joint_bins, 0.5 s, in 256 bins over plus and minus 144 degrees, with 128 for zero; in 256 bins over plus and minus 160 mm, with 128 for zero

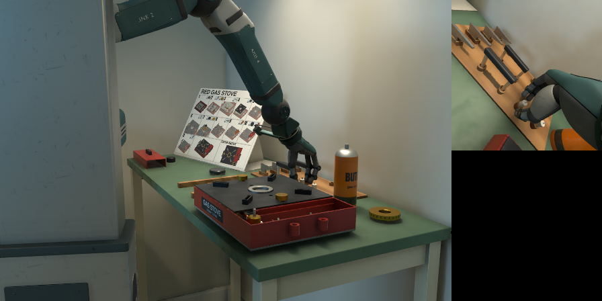R joints 61 60 87 -4 0, 390 -561 41, 0 0 -100, 49 -87 0, 30, tips 15 24 124, 21 69 125, 4 69 125. Torso joints 728. Base. Camera -884 -232 383, 98 -9 -19, -9 -100 -1

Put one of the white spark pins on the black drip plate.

128 128 128 128 128 34 128 134 128 128 120 128 128 120 128 128 128 128 128
